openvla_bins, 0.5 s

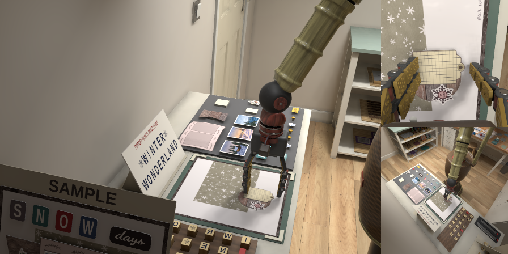R 206 171 1219, -3 89 46, 96 16 -25, 79. Base. Camera 729, 4 -89 -45

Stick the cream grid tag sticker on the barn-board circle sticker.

131 134 130 128 128 128 119 128 128 128
